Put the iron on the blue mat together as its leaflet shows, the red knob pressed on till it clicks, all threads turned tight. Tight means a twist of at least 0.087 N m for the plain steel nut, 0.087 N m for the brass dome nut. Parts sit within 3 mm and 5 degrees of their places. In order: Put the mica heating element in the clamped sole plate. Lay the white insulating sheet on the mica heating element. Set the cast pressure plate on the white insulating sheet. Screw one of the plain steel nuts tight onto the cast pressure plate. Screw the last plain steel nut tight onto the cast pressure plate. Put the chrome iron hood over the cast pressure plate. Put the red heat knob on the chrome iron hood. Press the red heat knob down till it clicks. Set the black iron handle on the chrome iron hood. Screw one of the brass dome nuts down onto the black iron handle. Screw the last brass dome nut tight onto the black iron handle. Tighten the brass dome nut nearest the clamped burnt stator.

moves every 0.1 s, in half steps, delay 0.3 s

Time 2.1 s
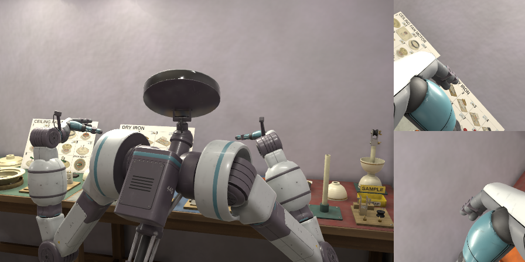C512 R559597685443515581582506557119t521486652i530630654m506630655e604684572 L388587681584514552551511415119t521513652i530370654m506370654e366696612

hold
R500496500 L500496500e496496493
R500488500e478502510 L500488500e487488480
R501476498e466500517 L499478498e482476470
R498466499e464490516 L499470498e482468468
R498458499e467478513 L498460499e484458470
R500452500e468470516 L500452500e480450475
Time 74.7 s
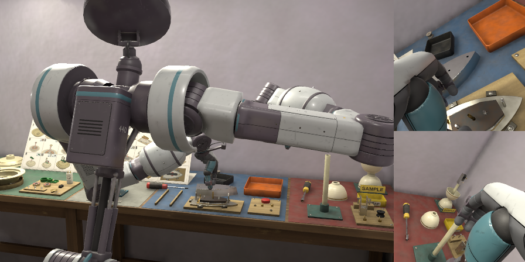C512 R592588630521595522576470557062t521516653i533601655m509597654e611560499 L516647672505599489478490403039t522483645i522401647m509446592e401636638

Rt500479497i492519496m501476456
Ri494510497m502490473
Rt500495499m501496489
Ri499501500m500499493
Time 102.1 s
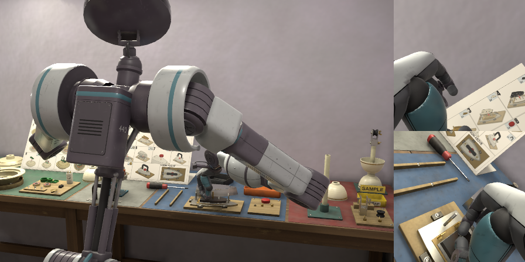C512 R508662674502600500457501590000t524546632i527571635m509554591e589609560 L446585754509593536476537410039t522483645i522401647m509446592e347598656

R501502498499534502500
R501502498500564500500
R501502498500582500500
R501500498501592498500
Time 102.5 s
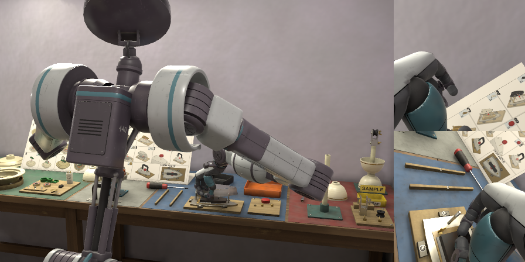C512 R508662674501600500451500587000t524546632i528571636m509554590e590608560 L446586754509593536476537410039t522483645i522401647m509446592e347598656

R499500498501600496500t501501500i500498499e433572514
R499500498501606496500t500501500i500499500
R499500498501596496500t500499500i500501500e416564538
R499500498501556496500
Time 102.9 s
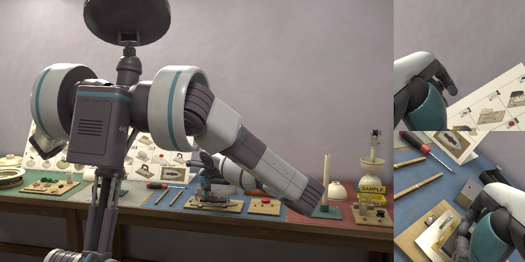C512 R508662674499600499524501597000t524546632i527571636m509554590e579621559 L446585754509593536476537410039t522483645i522401647m509446592e347598656

R500502500501504496500t500498500i500502500
R502502501501448498500
R503500503498410499500t500497500i500503500e582436470
R503500503499396502500
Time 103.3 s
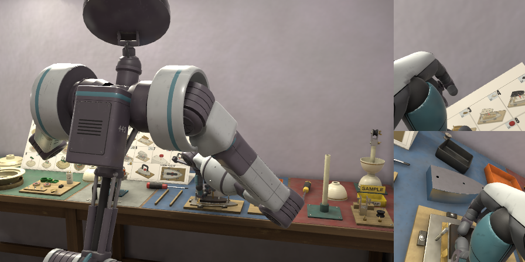C512 R508662673500600500553500585000t523545632i527572636m509554590e569629564 L446586754509593536476537410039t522483645i522401647m509446592e347598656

R503500503499398504500t501502501i500497500m500500503
R501498502501408504500t501505501i500495500
R501500504501416504500
R499500502499434504500t500499500i500499500e528448519
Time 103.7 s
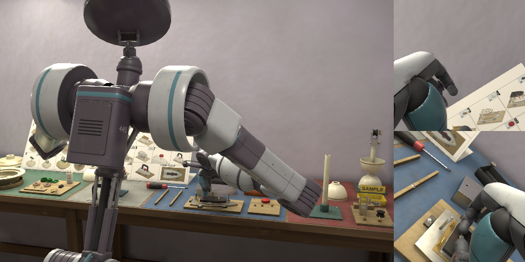C512 R508663674502600499484501599001t523543632i527574635m509554590e585615559 L446585754509593536476537410039t522483645i522401647m509446592e347598656

R499502502499464504500t500503498i500497498m500500499
R500502500499502504500t500504498m500500498
R501502498499540502500
R501502496500566500500m500500498
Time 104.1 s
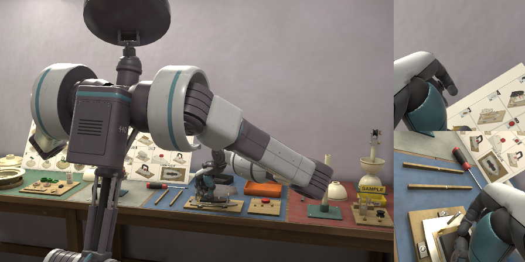C512 R508662675501600500442501581000t524544633i527570635m509554593e591605562 L446585754509593536476537410039t522483645i522401647m509446592e347598656

R501502496501582498500i501496499
R501502498501592498500i501495498m500500498
R499500498501600498500t501502499i501497499m500500499e433572516
R499500498501606496500t500501500i500500499m500500501
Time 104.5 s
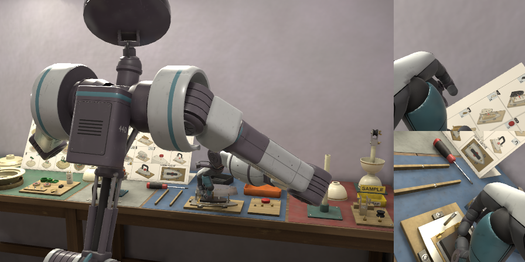C512 R508662674500600499480501598000t523546632i527571635m509554590e586613559 L446585754509593536476537410039t522483645i522401647m509446592e347598656

R499500498501594496500t500499500i500501500
R499500498501550496500i499502500
R500500500501498496500t500498500e505494506
R501502502501444498500i499502500e555456483
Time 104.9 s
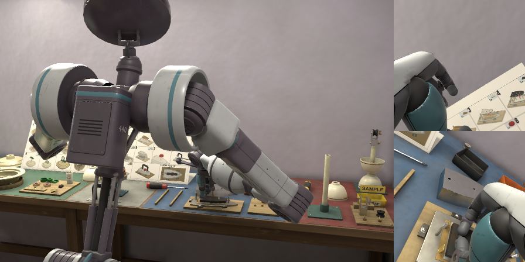C512 R508662673499600500554501584000t523545633i527572635m509554591e571628563 L446585754509593536476537410039t522483645i522401647m509446592e347598656

R503502503500408500500t500497500i500503500
R503498503499396502500
R501500502499400504500t501503500i500497500m499500502
R501500504499410504500t501505500i500495500e556426500
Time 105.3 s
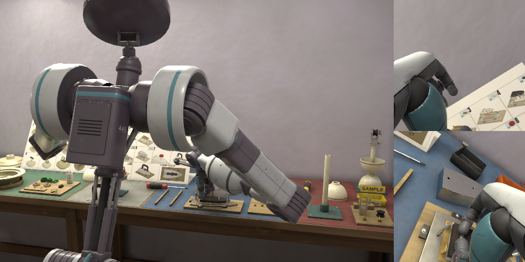C512 R508663674501600499520500598000t523544633i527573635m509554591e578621561 L446585754509593536476537410039t522483645i522401647m509446592e347598657

R501500504501416504500
R501498502501436504500t501503499i501498499
R499502502499468504500m500500499
R500502500497506503500t500503498i500497498m500500498
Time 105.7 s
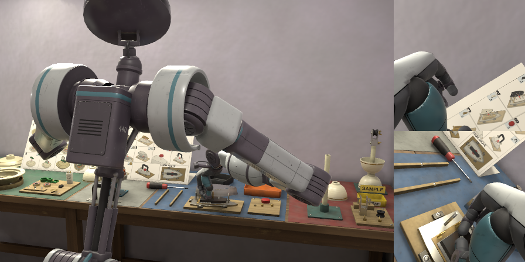C512 R508662674502600500448501585000t524545633i527571636m508554592e590606561 L446585754509593536476537410039t522483645i522401647m509446592e347598656

R501502498499544502500t500503499i500497499
R501502498500568500500m500500498
R499502498501582498500
R499502498501594498500i501496498
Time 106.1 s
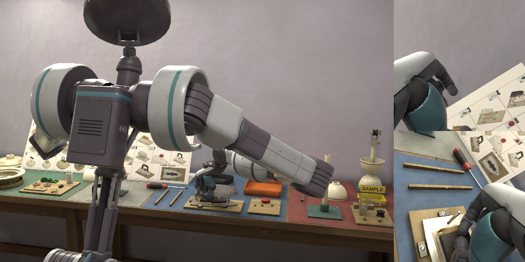C512 R508662674500600499460501592000t524546632i527571635m508554591e590606561 L446586754509593536476537410039t522483645i522401647m509446592e347598656

R499502498502602499500e433574516
R499502498503608497500t501504499i501495498m500500498
R499500498501590496500t501505498
R498500499501548496500
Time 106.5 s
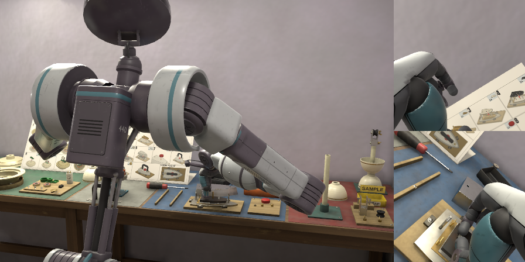C512 R508662674499600499519501598000t524546633i527571635m508554590e580620560 L446585754509593536476537410039t522483645i522401647m509446592e347598656

Rt501507498i501493497
hold
Rt501508497i501492496m500500499
Rt501504498i501496498
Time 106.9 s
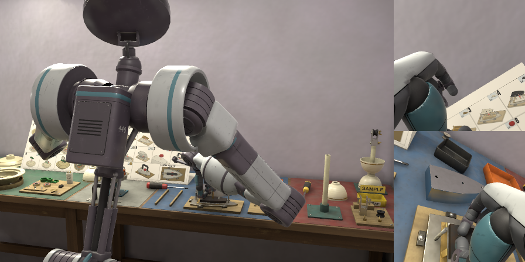C512 R508662673500600500556500583000t524546633i527571635m508554588e569629565 L446585754509593536476537410039t522483645i522401647m509446592e347598657

R499502502498498499500t500500499i500499500m500500501
R501502502498476499500t500499500i500501500m500500501e525480493
R501504502499436502500t500499500
R503502503499406502500t500498500i500502499e584432464
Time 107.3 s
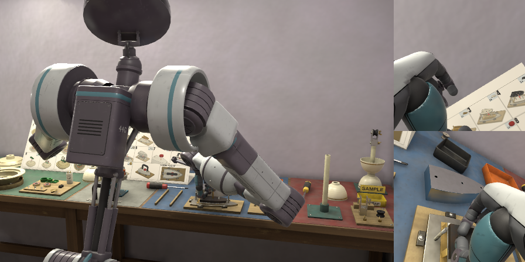C512 R508662673501600500554500584000t524546633i527571636m508554588e569629565 L446585754509593536476537410039t522483645i522401647m509446592e347598656

R503502503499398502500t500498500i500502500
R503500503499402504500t501503499i501496498m500500504
R501498504500412506500m500500503
R501500504500420506500t501505499m500500501
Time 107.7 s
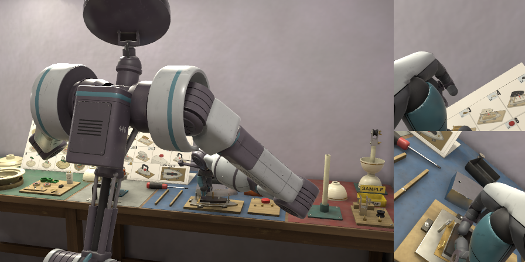C512 R508663674503600499490501600000t524544633i527573635m508554588e583616560 L446585754509593536476537410039t522483645i522401647m509446592e347598656

R501500502501440504500t500503499e524452518
R499502502499468504500i500497499m500500498
R500502500498506501500
R501502498498544499500
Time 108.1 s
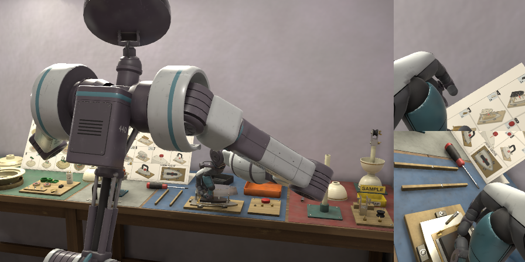C512 R508662675501600500445500583000t525546633i528571635m508554590e591604562 L446585754509593536476537410039t522483645i522401647m509446592e347598657

R501502496500568500500
R499502496502582501500
R499502496502592499500
R499502498501602498500i500498499e430574517
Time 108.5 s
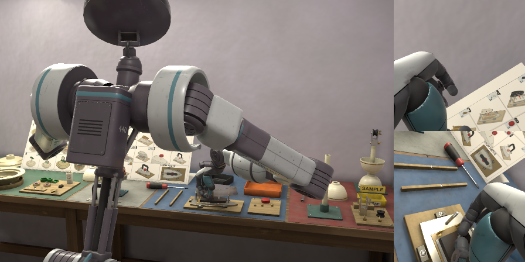C512 R508662674500600499466501594000t524546632i527571635m508554589e590608560 L446585754509593536476537410039t522483645i522401647m509446592e347598656

R499502498501608496500t501500500i500499500
R497500497501590496500t500499500i500501500
R496502499501546496500t500499500
R500502500501492496500t500498500i500502500e510490503
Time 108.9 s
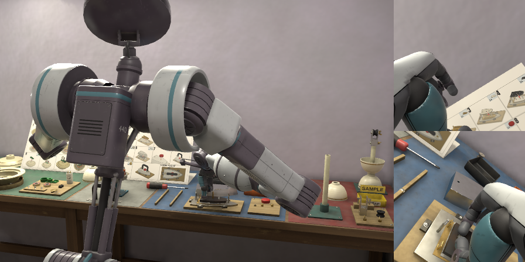C512 R508662674499600499538501593000t524545633i527570635m508554589e576623563 L446585754509593536476537410039t522483645i522401647m509446592e347598656

R504500501499438498500t500498500
R503498503498406499500t500497500i500503500
R503500503499396502500t500498500e579422471
R501500502501400504500t500503501i500497500m500500504
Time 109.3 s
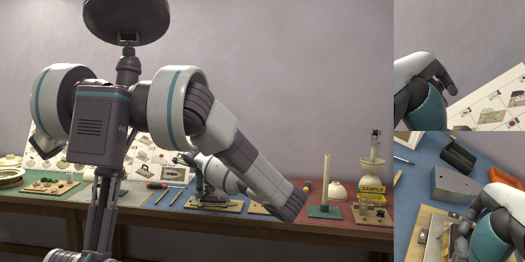C512 R508663674501600499528501596000t524544632i527573635m508554589e576623563 L446585754509593536476537410039t522483645i522401647m509446592e347598656

R501498504500410506500t500505501
R499500504498418506500
R501500502499440504500t501500500i500501500
R499502502499470504500t501503498i500498499m500500499
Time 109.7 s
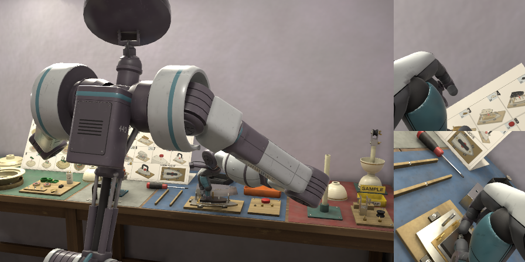C512 R508662674502600500459501591000t524545634i527571635m508554593e589608561 L446585754509593536476537410039t522483645i522401647m509446592e347598656

R500502500499510502500t501503498i501497499m500500498
R501502498500548500500m500500497
R499502496500570500500
R499502496500584500500e465556490
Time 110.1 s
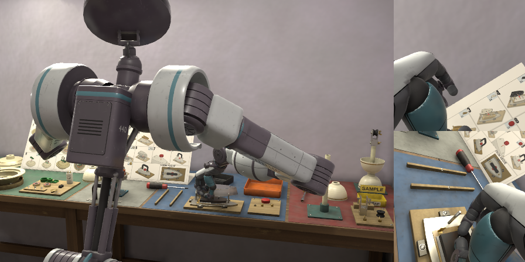C512 R508662675501600500445501584000t524546633i527571635m508554592e592603562 L446586754509593536476537410039t522483645i522401647m509446592e347598656

R499502498501594498500t501504499i500496498m500500499
R499502498503602497500t500502499i500498499
R497502497503608497500t499500500i501500500m500500501e414580535
R497500497501586496500t500499500i500501500m500500501
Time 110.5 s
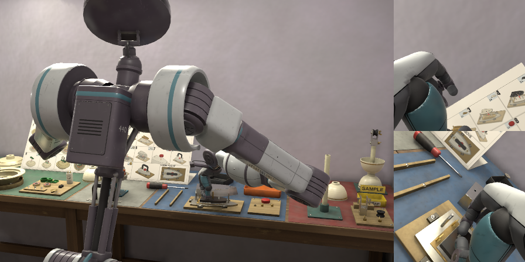C512 R508662674500600499511501599000t524546633i527571635m508554590e585614560 L446585754509593536476537410039t522483645i522401647m509446592e347598656

Ri500501500
R499502502499486498500t501498500i500501500
R501502502500434500500t500498500i500502500e557452475
R504500501500404500500t500497500i500503500
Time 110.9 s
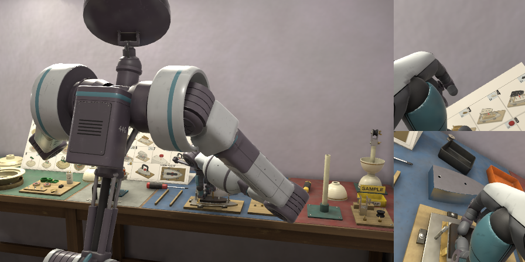C512 R508662673500600500553500585000t524545633i527572635m508554590e571626566 L446586754509593536476537410039t522483645i522401647m509446592e347598657

R504498501499396502500t500497500
R501500504499402504500t500503500i499497500m500500502e564424488
R500498506501414504500t500505501
R501500504500422506500i500496501m500500502
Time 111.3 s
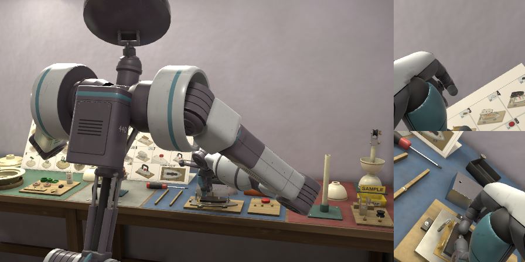C512 R508663674502600499497501600002t524542633i528574635m508554590e585614561 L446585754509593536476537410039t522483645i522401647m509446592e347598656

R499500502498442506500t500499500i500500501
R500502500499470504500t501503498i501498499m500500499
R500502500499510502500t501504498i501496498m500500498
R501502498498548499500
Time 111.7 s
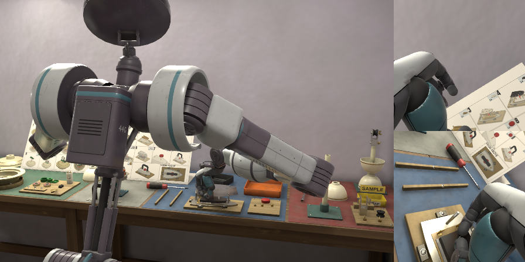C512 R508662675501600500442501582000t524545634i527571636m508554593e592602563 L446585754509593536476537410039t522483645i522401647m509446592e347598656

R499502496500570500500m500500498
R499502496502584501500
R499502496501594498500e449568504
R497502497501602498500t501504498m500500499
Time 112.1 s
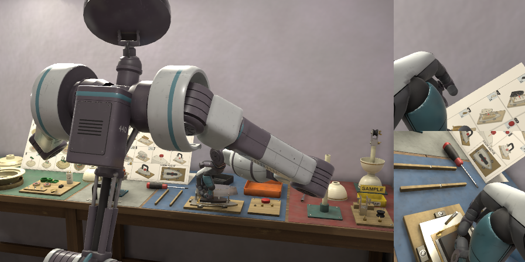C512 R508662674500600499475501597000t524546633i527571635m508554590e590607561 L446585754509593536476537410039t522483645i522401647m509446592e347598656

R497502497501608496500i501495498e416576538
R497502497501586496500
R498500499501544496500
Rt501505498i500494497m500500499
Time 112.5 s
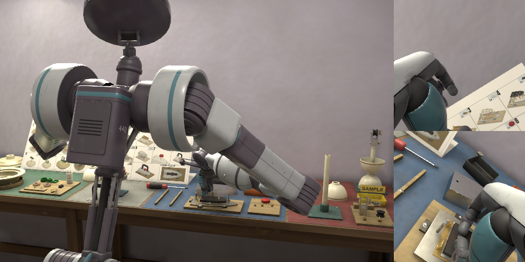C512 R508662673499600499540501592000t524546633i528571635m508554589e577622564 L446585754509593536476537410039t522483645i522401647m509446592e347598656

Rt501506498
Rt501507497i501493496
Rt501503498i501497498
R499502502501498498500t500499500i501500500m500500501
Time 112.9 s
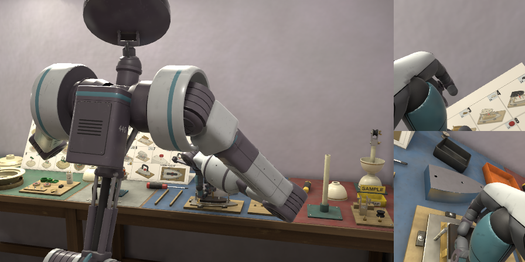C512 R508662673500600500557500582000t524546633i527570635m508554588e571626566 L446585754509593536476537410039t522483645i522401647m509446592e347598656

R499502502500472500500i500501500
R499502502499432502500t500499500e562452473
R501502502499406502500t500498500i500502500
R503500503499400502500t500498500i500502500
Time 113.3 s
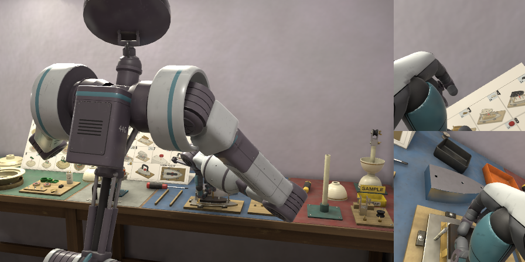C512 R508662674501600499543500590000t524545633i528571636m508554589e573624566 L446585754509593536476537410039t522483645i522401647m509446592e347598656

R503500503499404504500t500504499i500496499m500500503
R501500502499414504500m500500502e548430500
R501500504498420506500i500495499m500501500
R501500504498438506500m500500498
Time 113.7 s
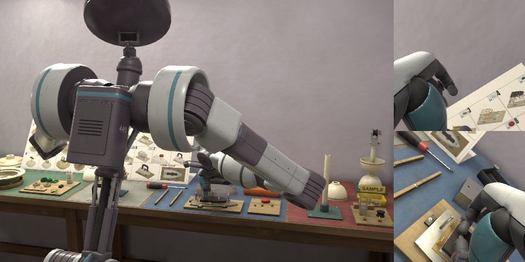C512 R508663674502600499473501596000t524545632i527571635m508554591e588610561 L446585754509593536476537410039t522483645i522401647m509446592e347598657

R499502502499468504500
R501504498499506502500
R501504498499544502500t501504499i501497498
R501504496500568500500
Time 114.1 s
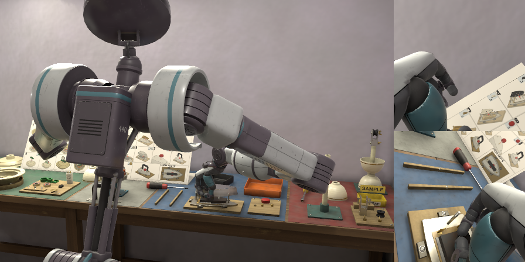C512 R508662675501600500441501581000t524546633i527570635m509554589e593600564 L446586754509593536476537410039t522483645i522401647m509446592e347598656

R499502496501584498500
R499502496502594499500t501504498i501495497m500500499e452568500
R499502498502602499500t500502499i500497499
R497502497501606496500t500500499i500499500m500500501e416576536
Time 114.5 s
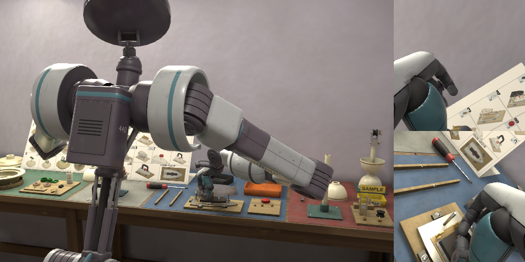C512 R508662674500600499482501598000t524546633i527571635m509554589e589609561 L446585754509593536476537410039t522483645i522401647m509446592e347598656

R497502497501588496500t500499500i500501500m500500501
R498502499501546496500
R500502500499492498500t500499500i500502500
R501500502499438498500t500498500i500502500e556456479
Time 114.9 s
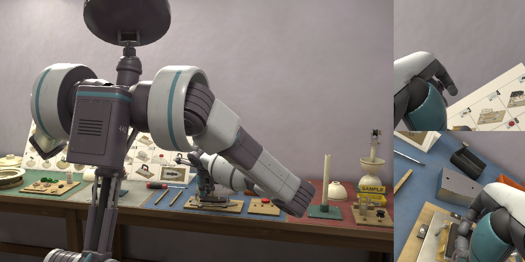C512 R508662673499600500551501586000t524545633i527571636m509554589e574624566 L446585754509593536476537410039t522483645i522401647m509446592e347598656

R503500503500406500500t500496500i500503500
R504500501499400502500
R501500502499404504500t501503500i500497500m500500503e563424483
R499500504499412504500t501506500i500495500
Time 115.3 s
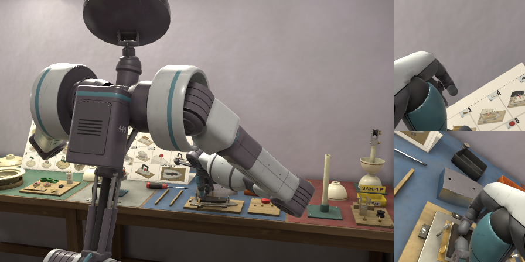C512 R508663674502600499519501598000t524543633i527573635m509554589e582617563 L446585754509593536476537410039t522483645i522401647m509446592e347598656

R499500504498420506500
R499500502498438506500t500499500i499500500
R501502502501466504500t500502498i500498498
R502504501499502502500t500503498i501497498m500500498
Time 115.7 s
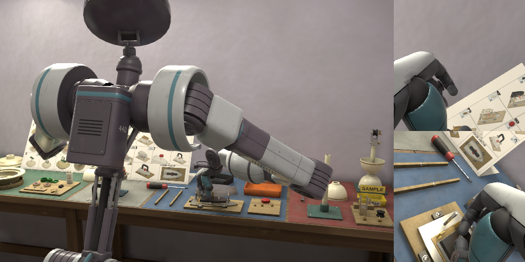C512 R508662674502600500449501586000t525545633i527571636m509554592e592603563 L446585754509593536476537410039t522483645i522401647m509446592e347598656

R501502498499540502500t500503499
R499502496500566500500m500500498e484538485
R499502496500580500500t500504499i500496499m500500498
R499502496501592498500t501504499
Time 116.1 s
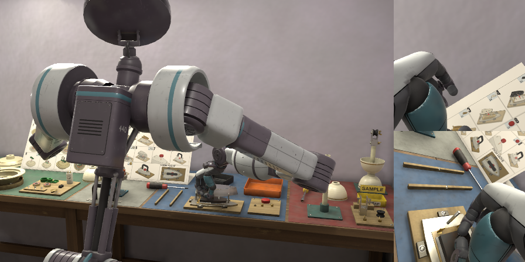C512 R508662675501600500453501588000t524545632i527570635m509554591e592602562 L446585754509593536476537410039t522483645i522401647m509446592e347598656

R499502496501602498500t500502499i500497499
R497502497503608497500t500500499i501500500m500500501e419578534
R497502497501592496500t500499500i500501500
R496500499501550496500t500499500
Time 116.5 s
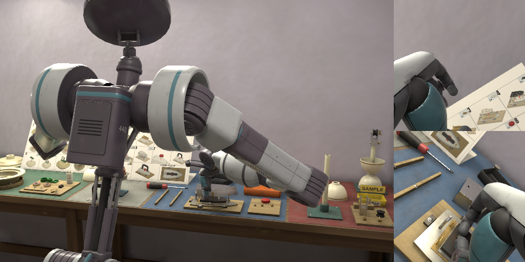C512 R508662674499600499527501596000t524546633i527571635m509554589e583616562 L446585754509593536476537410039t522483645i522401647m509446592e347598656

R500500500501498496500t500498500i500502499
R502502501499442498500t500498500
R504502501498408499500t500497500i500503500m500500501e577432466
R503498503499400502500
